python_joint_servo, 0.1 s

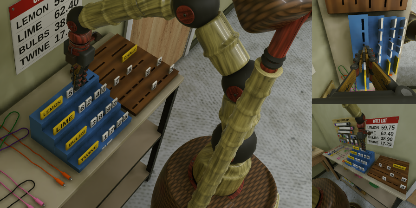R joints -15 11 31 90 0 48 -88, 578 144 166, 1 0 -100, -98 -22 -1, 5. Torso joints 261. Camera -227 766 1302, 39 -52 -76, -66 -73 17
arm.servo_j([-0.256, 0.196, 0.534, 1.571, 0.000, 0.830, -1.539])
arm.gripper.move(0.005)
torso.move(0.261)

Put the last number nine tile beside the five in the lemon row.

arm.servo_j([-0.254, 0.199, 0.541, 1.575, 0.003, 0.812, -1.542])
arm.gripper.move(0.000)
